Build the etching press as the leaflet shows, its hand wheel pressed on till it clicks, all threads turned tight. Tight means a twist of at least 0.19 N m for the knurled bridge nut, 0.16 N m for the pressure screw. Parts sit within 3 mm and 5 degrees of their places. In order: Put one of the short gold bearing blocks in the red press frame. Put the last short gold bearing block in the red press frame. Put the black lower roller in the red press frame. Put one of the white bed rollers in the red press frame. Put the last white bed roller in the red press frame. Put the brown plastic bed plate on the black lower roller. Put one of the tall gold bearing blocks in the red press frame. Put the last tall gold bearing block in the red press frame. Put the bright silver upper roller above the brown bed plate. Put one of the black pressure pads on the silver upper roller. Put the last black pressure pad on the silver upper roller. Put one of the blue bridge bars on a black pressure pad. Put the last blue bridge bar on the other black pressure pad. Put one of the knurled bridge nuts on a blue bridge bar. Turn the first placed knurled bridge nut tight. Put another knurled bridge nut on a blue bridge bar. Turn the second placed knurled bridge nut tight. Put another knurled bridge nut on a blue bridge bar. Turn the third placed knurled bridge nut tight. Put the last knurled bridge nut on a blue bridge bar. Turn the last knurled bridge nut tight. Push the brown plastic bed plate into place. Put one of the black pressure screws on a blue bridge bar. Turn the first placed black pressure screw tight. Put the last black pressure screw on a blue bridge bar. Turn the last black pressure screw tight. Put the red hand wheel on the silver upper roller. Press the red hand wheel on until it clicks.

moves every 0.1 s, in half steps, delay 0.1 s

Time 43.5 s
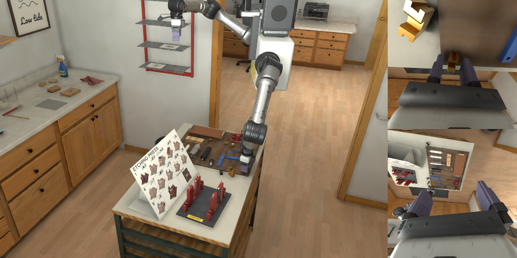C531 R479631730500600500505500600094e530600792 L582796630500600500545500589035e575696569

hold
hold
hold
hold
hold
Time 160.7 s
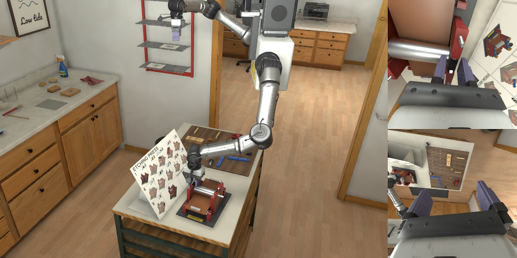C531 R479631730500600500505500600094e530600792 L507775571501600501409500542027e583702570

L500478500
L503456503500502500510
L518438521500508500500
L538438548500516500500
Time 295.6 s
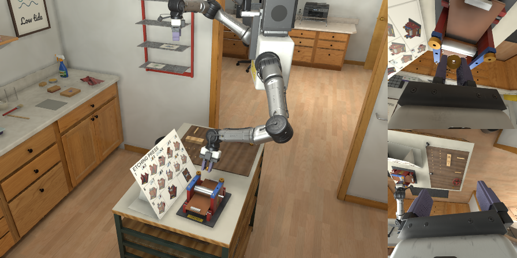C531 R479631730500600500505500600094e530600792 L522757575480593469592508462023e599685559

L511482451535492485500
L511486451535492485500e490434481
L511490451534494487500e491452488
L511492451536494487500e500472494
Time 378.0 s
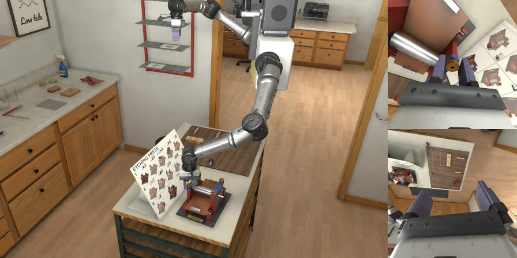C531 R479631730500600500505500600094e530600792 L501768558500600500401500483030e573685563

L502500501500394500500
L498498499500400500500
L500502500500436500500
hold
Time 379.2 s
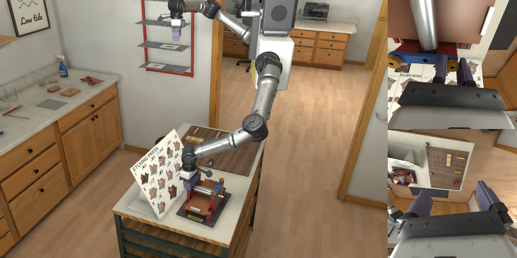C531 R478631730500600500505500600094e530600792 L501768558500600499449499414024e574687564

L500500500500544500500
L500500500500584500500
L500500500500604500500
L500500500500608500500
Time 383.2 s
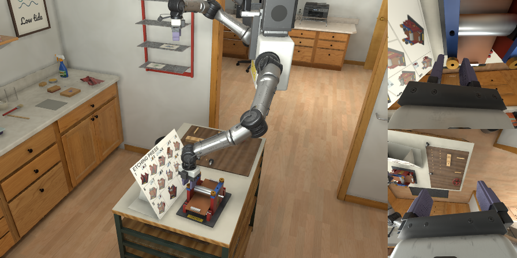C531 R479631730500600500505500600094e530600792 L501765558501600499581499441035e571679561

L500478500500454500500
L500492500500412500500
L500500500500390500500e498496499
L500500500499386502500
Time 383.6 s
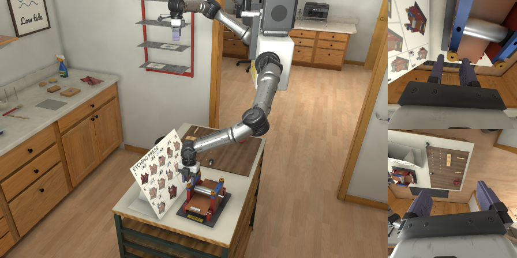C531 R478631730500600500505500600094e530600792 L501760558501600499596499471035e573677560

L501498498499386502500
L503500503502394501495
L514496515502426501500
L530490530500462500500
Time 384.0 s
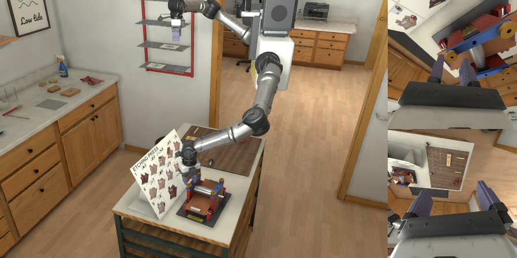C531 R479631730500600500505500600094e530600792 L501760558500600500587500550035e573677560

L553486549500474500500
L568488565500470500500
L577504574502466501500
L579524577502466501500
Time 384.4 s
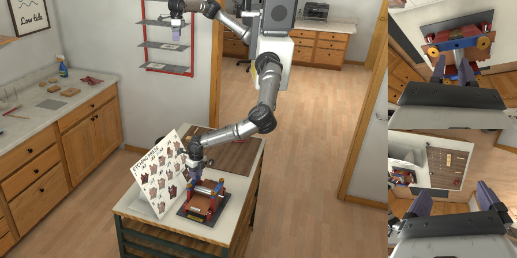C531 R478631730500600500505500600094e530600792 L511758567500600499571501571030e580670556

L574544573503470499500
L568560567503472499500
L559574559502474501500
L552578550502478501500
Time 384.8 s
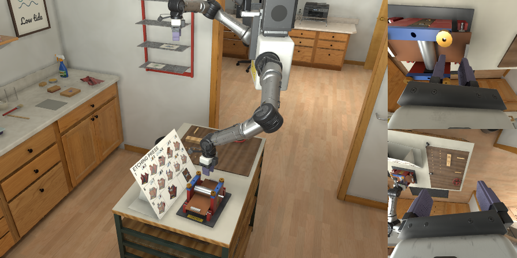C531 R478631730500600500505500600094e530600792 L526766582500600500553500585030e584670555

L533570533500486500500
L514552515500492500500
L502528505
hold
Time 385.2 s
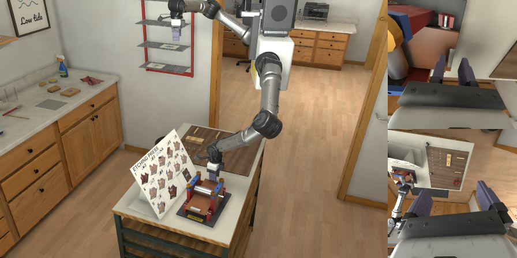C531 R479631731500600500505500600094e530600792 L533780590499600500542500591030e585679558

hold
hold
hold
L499506497
L499512496
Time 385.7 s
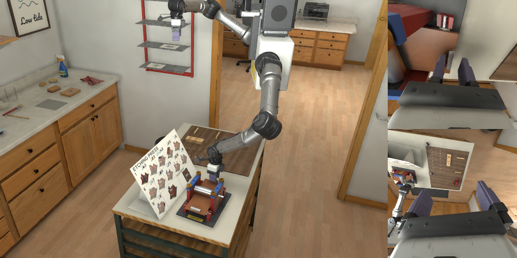C531 R479631730500600500505500600094e530600792 L533782590500600500542500591030e585680558

L499514496
L500514494501498498500
hold
hold
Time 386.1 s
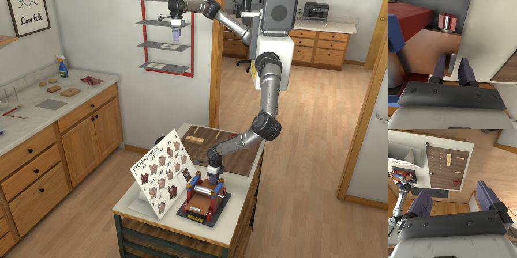C531 R478631730500600500505500600094e530600792 L533784589500600501541499591030e585682559

L498500499
L498500499498500499470
hold
hold
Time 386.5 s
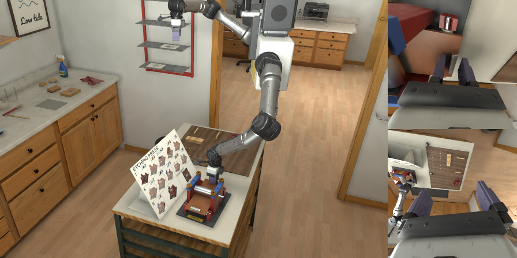C531 R478631730500600500505500600094e530600792 L533784589501600500541500591030e584682559

hold
hold
hold
hold
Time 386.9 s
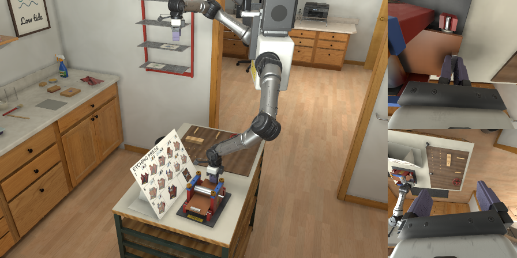C531 R479631730500600500505500600094e530600792 L533784589501600500541500591010e584683559

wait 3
L501500503500502500500
hold
L501500503
L501500503500502500500
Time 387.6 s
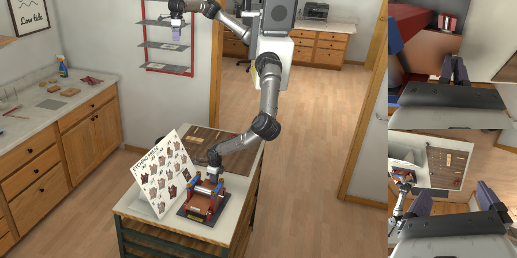C531 R479631730500600500505500600094e530600792 L533784589501600500542500591010e584683559

L501500504500504500500
hold
hold
hold
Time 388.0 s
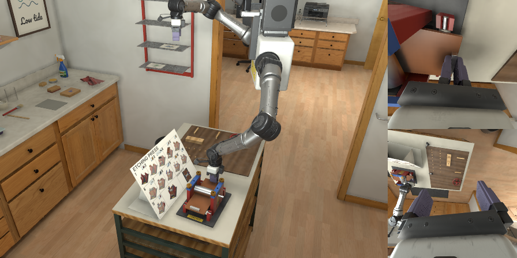C531 R479631730500600500505500600094e530600792 L533784590501600500543500590010e584683559

L499500502502502501510
hold
hold
L500500500500500500500
hold
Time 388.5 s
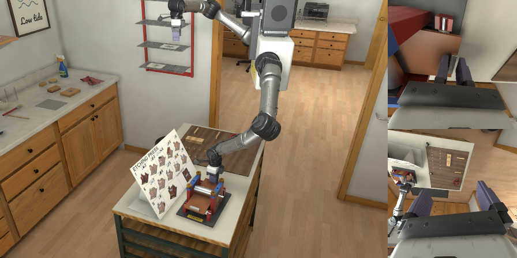C531 R479631730500600500505500600094e530600792 L533784590500600500544500590020e584683559

hold
L500500500500500500480
hold
hold
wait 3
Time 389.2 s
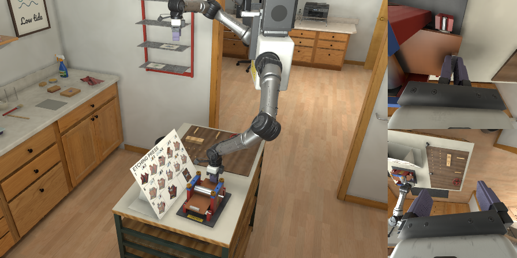C531 R479631730500600500505500600094e530600792 L533784590500600500544500590010e584683559

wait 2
L502500501500498500500
hold
L501500498500498500510
hold
L500500500
hold
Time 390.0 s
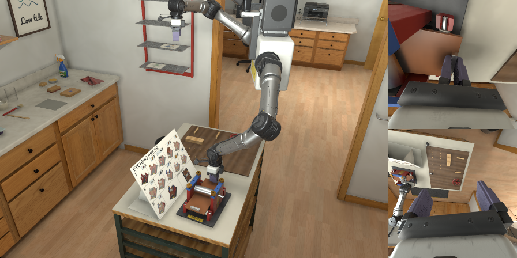C531 R478631730500600500505500600094e530600792 L533784590500600500543500590010e584683559

hold
hold
hold
hold
L502482501
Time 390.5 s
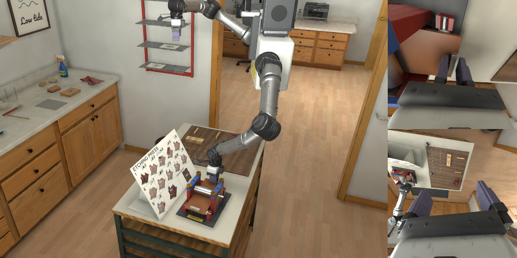C531 R479631730500600500505500600094e530600792 L533784590500600500543500590020e584683559

L501466504498502499529
L500462517489512496500
L501474534482522491500
L503488546478526490500
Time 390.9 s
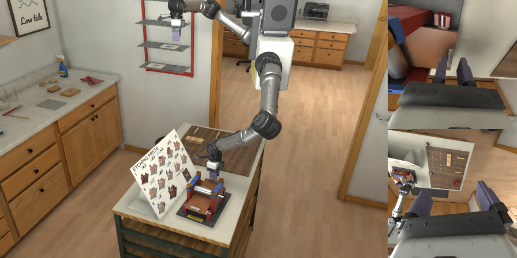C531 R478631730500600500505500600094e530600792 L534778592502600495548503588029e584680558

L502498543476526489500
L502504543476526489500e466542528
L501506545477526487500
L499504544477528487500
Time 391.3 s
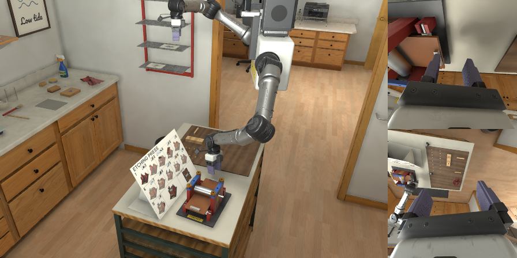C531 R479631730500600500505500600094e530600792 L534778602508597477564513575049e579687562

L501504545476528489500
L502504543476526489500
L502504543476526489500
L499504544476526489500
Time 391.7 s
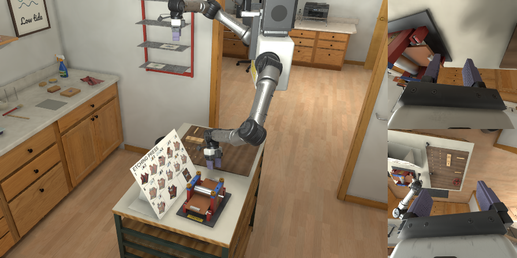C531 R479631730500600500505500600094e530600792 L534779611509591459579518558049e572697570

L499504544476526489500
L499504544477526487500
L499502544479528488500
L499502544478528490500
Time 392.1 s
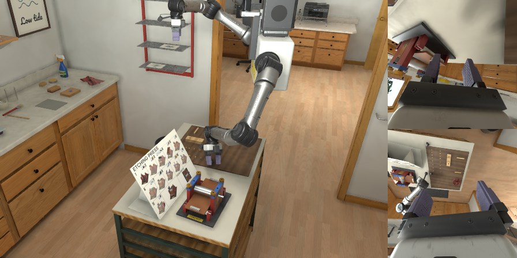C531 R479631730500600500505500600094e530600792 L534779620507582443590519538049e565705580

L499504544476526489500
L499502544476526489500
L498502548476526489500e460522558
L500504549476526489500e431498562
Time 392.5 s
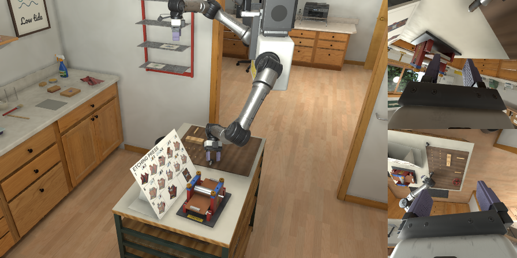C531 R478631731500600500505500600094e530600792 L534780630500571429597516516049e559712591

L498504548479528488500e406478573
L497500544477526487500e403468582
L500502542476526489500e414474592
L499506544478526490500e436484596
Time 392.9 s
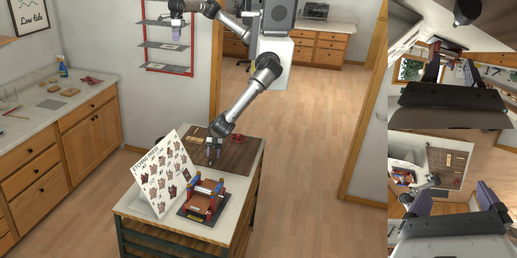C531 R478631730500600500505500600094e530600792 L533780640490558419599509494049e542709607

L498512542479524488500e456494593
L497522533484516492500e481506572
L497528520491510495500e499514544
L502520507e506510519
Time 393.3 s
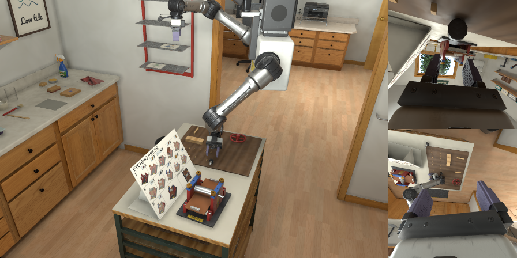C531 R478631731500600500505500600094e530600792 L533784647481547414598501478049e532708625

hold
hold
hold
L497512503499500502500
L494524506497500501500
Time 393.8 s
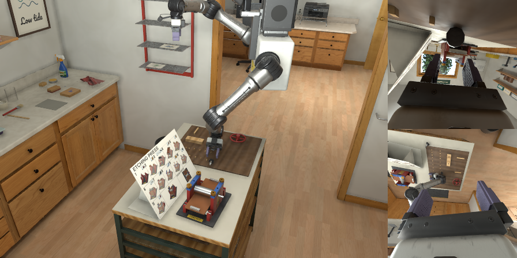C531 R479631730500600500505500600094e530600792 L533786648480547414597500477049e533709628

L496534505
L500536500
L500534500
L500528500
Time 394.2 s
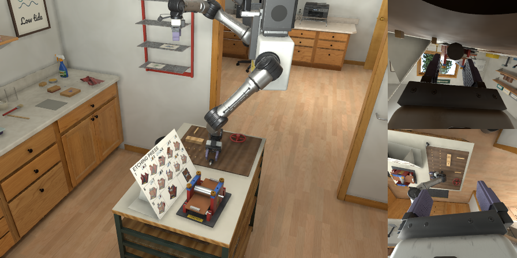C531 R479631730500600500505500600094e530600792 L532792649480546413597500477049e535713632

L500516500
L500506500
hold
L500500500500502500460
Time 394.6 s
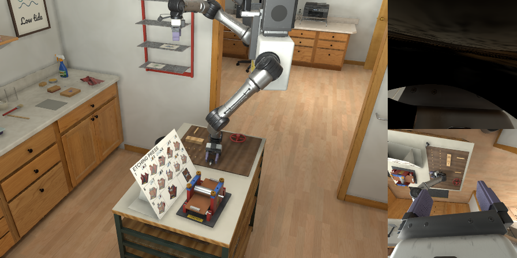C531 R479631730500600500505500600094e530600792 L532796649480546413597500477049e537714633

L500500500500502500460
L500500500500500500460
hold
hold
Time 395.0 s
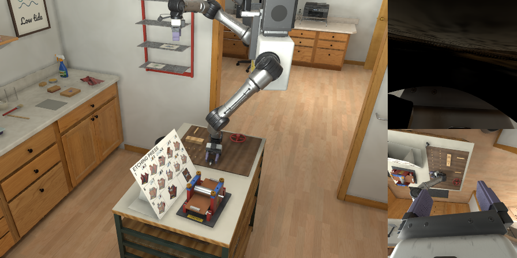C531 R479631730500600500505500600094e530600792 L532796649479546414597500477048e537714633

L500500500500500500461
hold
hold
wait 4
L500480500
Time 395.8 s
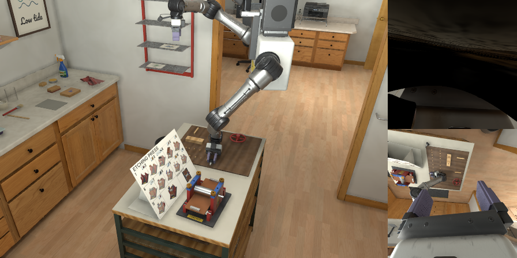C531 R479631730500600500505500600094e530600792 L532796649479546414597500477028e537715633

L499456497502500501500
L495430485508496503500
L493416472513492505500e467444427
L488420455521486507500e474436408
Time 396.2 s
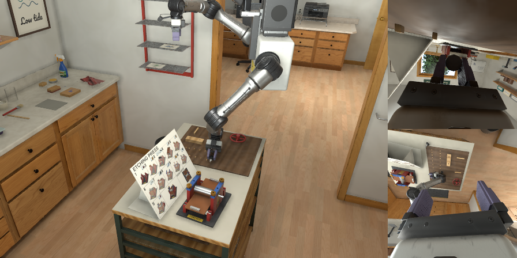C531 R479631731500600500505500600094e530600792 L532788648480548415597501477028e534710627

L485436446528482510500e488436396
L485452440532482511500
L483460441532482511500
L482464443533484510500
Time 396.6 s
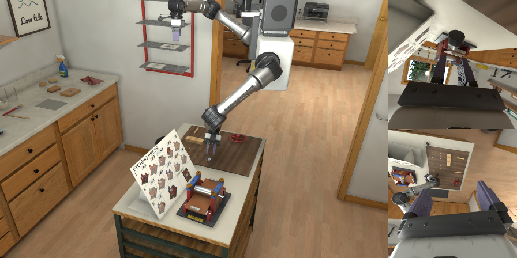C531 R478631730500600500505500600094e530600792 L529773637485563424599511490023e531697607

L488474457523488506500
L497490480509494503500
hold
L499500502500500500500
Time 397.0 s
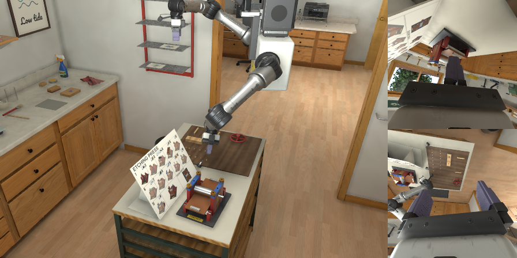C531 R478631730500600500505500600094e530600792 L527768629487574434598517501000e535688592

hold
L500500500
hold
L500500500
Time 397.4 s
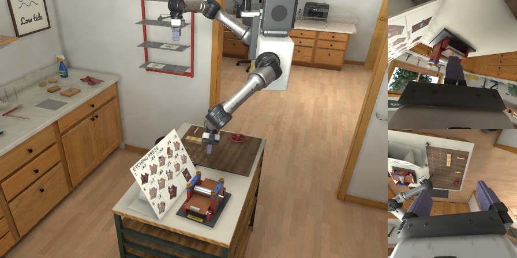C531 R478631730500600500505500600094e530600792 L527768629487574434598517501000e535688592

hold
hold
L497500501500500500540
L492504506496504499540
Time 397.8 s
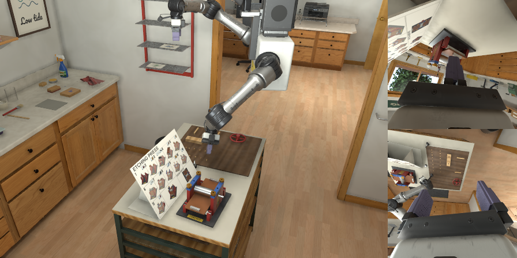C531 R479631730500600500505500600094e530600792 L527768629487574434598517501000e535688592

L481510512492510497540
L467518522487516493540
L456524529482522491540
L450526533480526491500
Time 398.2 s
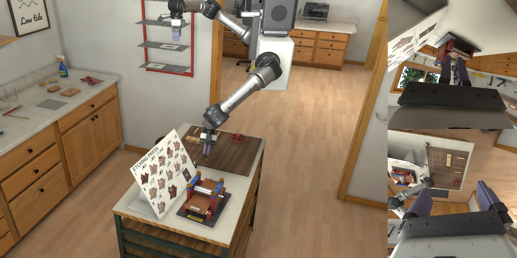C531 R479631730500600500505500600094e530600792 L521771632484570430599514491015e532690597

L450528533480528491500
L448530532480526491500
L453534532482524491500
L469536523487518493500
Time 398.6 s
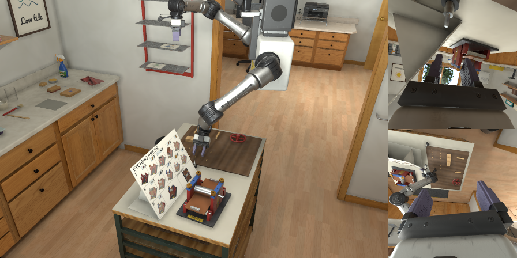C531 R478631730500600500505500600094e530600792 L510777639475560424596504471042e526694612

L485536512
L495522502498504499500
L497508501
hold
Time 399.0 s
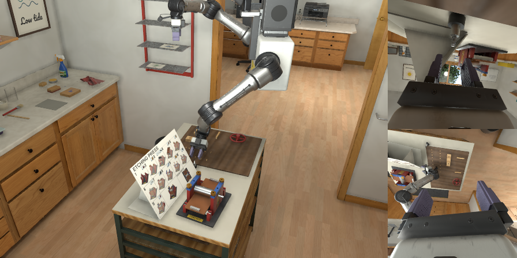C531 R479631730500600500505500600094e530600792 L507783641471557423594500465042e526698620

hold
L497512501
L495524502501498498500
L497530503
L497530501e504514518
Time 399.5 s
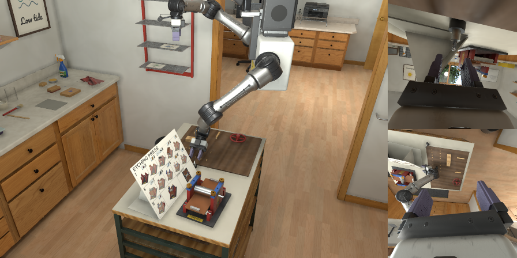C531 R479631730500600500505500600094e530600792 L506785641472557423594500465042e526700621

L500532500
L500532500
L502530501
L500530500
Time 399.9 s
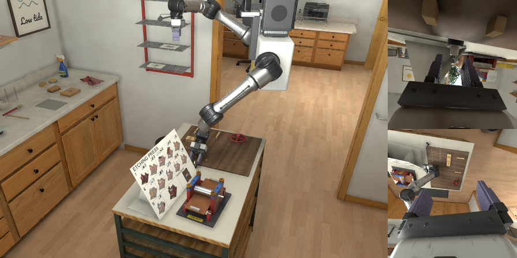C531 R479631730500600500505500600094e530600792 L506792641472557423594499466042e528703625

L500528500
L500524500
L501516503
hold
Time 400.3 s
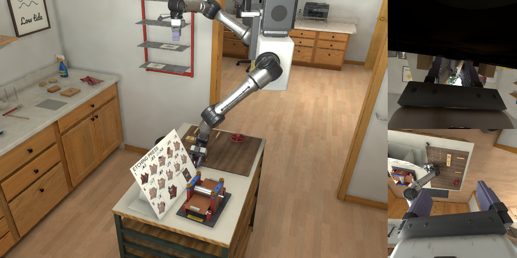C531 R478631730500600500505500600094e530600792 L506798641472557423594499465042e530707628

hold
L501498498502500501460
hold
L498500499
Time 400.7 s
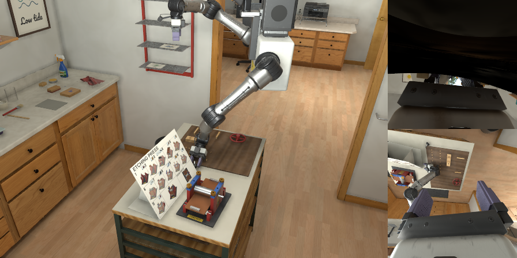C531 R479631730500600500505500600094e530600792 L506799641472558423594500465042e531707628

hold
hold
hold
hold
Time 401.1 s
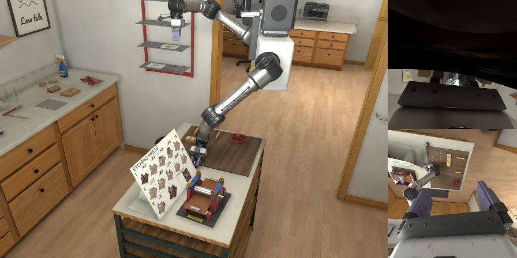C531 R479631730500600500505500600094e530600792 L506799641472558424594500465029e531707628

hold
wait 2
L500482500
L503462499
L506454500508502494500
